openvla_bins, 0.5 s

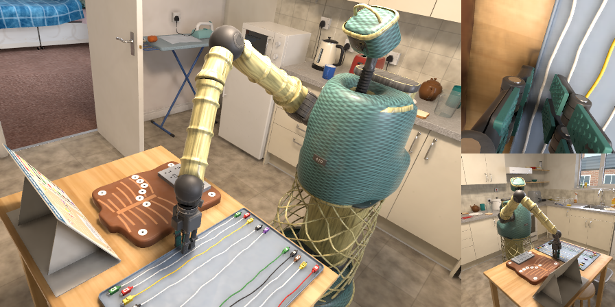R -150 295 1076, -12 85 52, 70 44 -55, 22. Base. Camera 846, 12 -85 -51

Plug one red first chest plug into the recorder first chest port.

139 135 119 128 128 128 50 128 128 128
